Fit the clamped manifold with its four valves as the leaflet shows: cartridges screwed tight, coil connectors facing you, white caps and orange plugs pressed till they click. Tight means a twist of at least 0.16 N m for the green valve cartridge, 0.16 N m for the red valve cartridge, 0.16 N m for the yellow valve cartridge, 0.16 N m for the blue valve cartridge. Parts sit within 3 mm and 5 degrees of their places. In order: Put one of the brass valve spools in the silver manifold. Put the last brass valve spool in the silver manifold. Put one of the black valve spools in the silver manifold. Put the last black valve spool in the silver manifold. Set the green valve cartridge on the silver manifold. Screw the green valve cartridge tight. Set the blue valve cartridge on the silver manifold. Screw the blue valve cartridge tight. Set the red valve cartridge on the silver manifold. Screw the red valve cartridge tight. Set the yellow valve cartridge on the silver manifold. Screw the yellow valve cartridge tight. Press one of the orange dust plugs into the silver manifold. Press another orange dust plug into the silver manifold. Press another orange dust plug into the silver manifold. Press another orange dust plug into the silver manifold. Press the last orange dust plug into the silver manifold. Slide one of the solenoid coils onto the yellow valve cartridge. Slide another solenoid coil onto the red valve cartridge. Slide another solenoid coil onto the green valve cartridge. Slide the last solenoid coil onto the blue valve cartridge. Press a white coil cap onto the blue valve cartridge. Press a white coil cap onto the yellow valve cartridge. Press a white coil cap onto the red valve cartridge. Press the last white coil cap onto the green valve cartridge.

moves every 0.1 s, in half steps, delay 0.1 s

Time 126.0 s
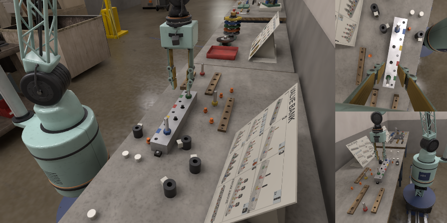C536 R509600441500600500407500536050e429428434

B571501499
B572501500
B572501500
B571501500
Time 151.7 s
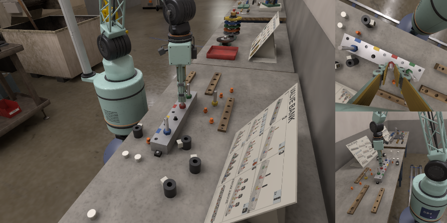C536 R508615439500600500505500600023e463431486

R500500500500418500500
R500500500500418500500
R500500500500418500500
R500500500500418500500
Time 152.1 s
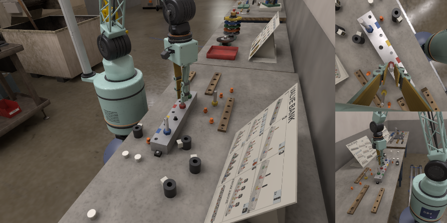C536 R508614439500600500447500585023e463431486

R500500500500418500500
R500500500500418500500
R500500500500418500500
R500500500500416500500
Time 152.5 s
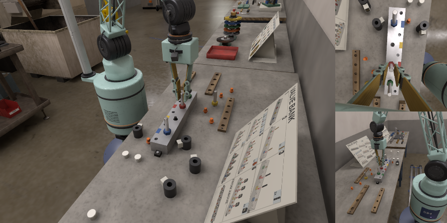C536 R508614439500600500408500539023e463431486

R500500500499416502500
R500500500499418502500
R500500500500418500500
R498500499500418500500
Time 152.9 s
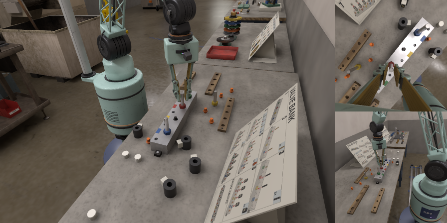C536 R508615439500600500402500479023e463431486

R500500500500418500500
R500500500500416500500
R500500500500416500500
R500500500500418500500
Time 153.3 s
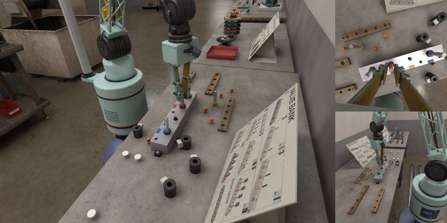C536 R508615439500600500432500427023e463431486

R500500500500418500500
R500500500500418500500
R500500500500418500500
R500500500500418500500
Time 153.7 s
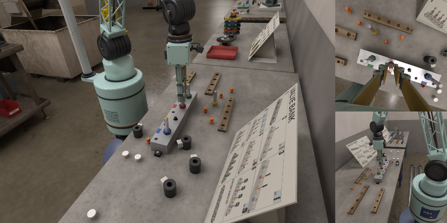C536 R508615439500600500493500400023e463431486

R500500500500418500500
R500500500500418500500
R500500500500418500500
R500500500500416500500
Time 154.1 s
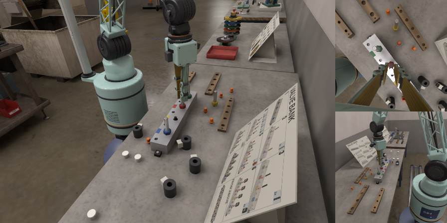C536 R508615439500600500551500414023e463431486

R500500500500416500500
R500500500500418500500
R500500500500418500500
R500500500500418500500
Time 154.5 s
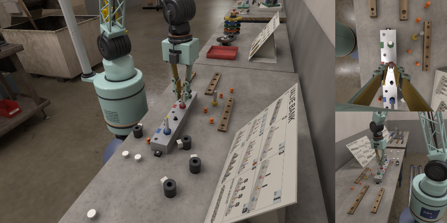C536 R508615439500600500588500452023e463431486

R500500500500418500500
R500498500500418500500
R500500500500418500500
R500500500500418500500
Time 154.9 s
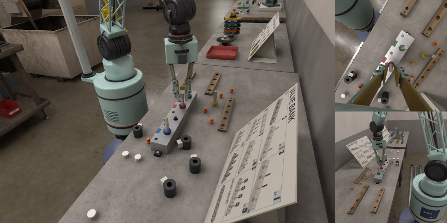C536 R508614439500600500599500511023e463431486

R500500500500424500500
R500500500500454500500
R500500500
hold
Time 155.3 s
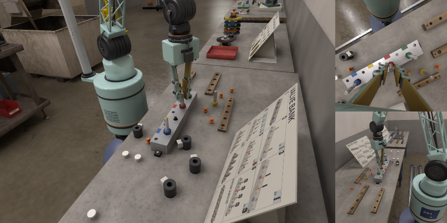C536 R508614439500600500586500552023e463431486

hold
R500500500500500500477
hold
hold
hold
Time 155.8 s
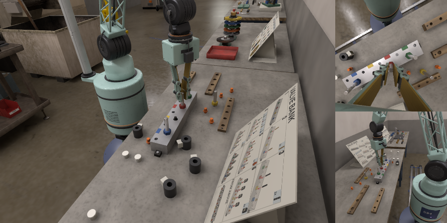C536 R508614439500600500586500552014e463431486

R500500500500508500500
R500500500500538500500
R500500500500566500500
R500500500500580500500
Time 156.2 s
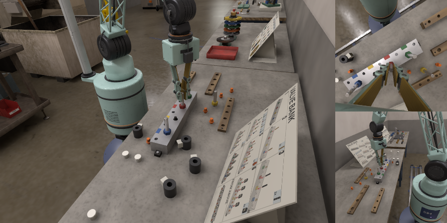C536 R508614439500600500591500542014e463431486

R500500500500582500500
R500500500500584500500
R500500500500584500500
R500500500500582500500
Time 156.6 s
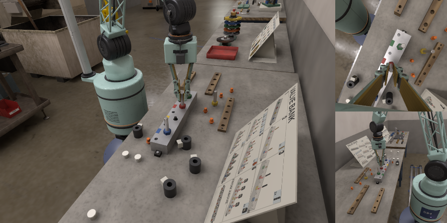C536 R508614439500600500599500483014e463431486

R500500500500582500500
R500500500500582500500
R500500500500582500500
R500500500500582500500
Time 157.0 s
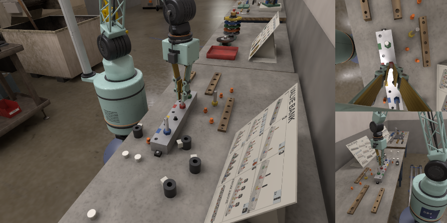C536 R508615439500600500571500430014e463431486

R500500500500582500500
R499500502500584500500
R499500502500582500500
R499500502500582500500
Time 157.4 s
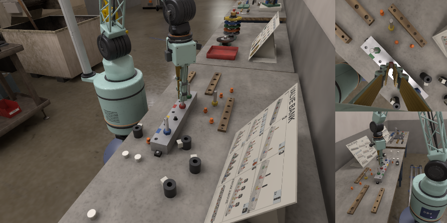C536 R508615439500600500519500402014e463431486

R499500502500582500500
R499500502500584500500
R499500502500584500500
R499500502500582500500
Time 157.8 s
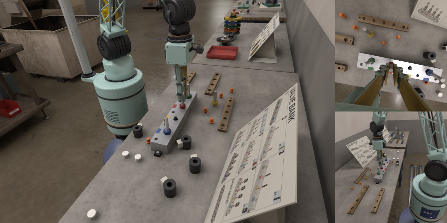C536 R508615439500600500452500412014e463431486

R499500502500582500500
R499500502500582500500
R499500502503582499500
R499500502503582499500
